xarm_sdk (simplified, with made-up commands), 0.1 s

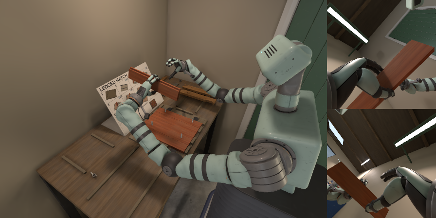R 600 -105 329, 15 95 -28, -4 29 96, 74, tips 13 -4 104, 18 83 105, 3 83 105. L 595 28 310, -3 -97 -26, 10 25 -96, 52, tips 13 -7 105, 18 -71 105, 3 -72 105. Base. Camera 191 628 713, 41 -68 -60, -85 -52 1
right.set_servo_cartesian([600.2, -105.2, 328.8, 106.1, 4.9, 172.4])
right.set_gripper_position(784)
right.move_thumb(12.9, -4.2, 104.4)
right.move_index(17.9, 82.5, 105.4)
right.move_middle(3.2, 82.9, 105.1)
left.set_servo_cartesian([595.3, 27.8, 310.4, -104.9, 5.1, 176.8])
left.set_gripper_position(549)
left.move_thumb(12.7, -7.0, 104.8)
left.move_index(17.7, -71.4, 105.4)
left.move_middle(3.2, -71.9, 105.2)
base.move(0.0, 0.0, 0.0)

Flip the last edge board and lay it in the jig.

right.set_servo_cartesian([621.3, -90.1, 349.8, 98.7, 5.1, 174.8])
right.set_gripper_position(781)
right.move_thumb(13.2, -4.0, 104.4)
right.move_index(17.8, 82.5, 105.4)
right.move_middle(3.2, 83.1, 105.1)
left.set_servo_cartesian([603.8, 2.9, 338.6, -96.3, 5.4, 177.1])
left.set_gripper_position(391)
left.move_thumb(14.3, -42.1, 96.8)
left.move_index(17.0, -47.7, 101.4)
left.move_middle(3.4, -58.3, 102.4)
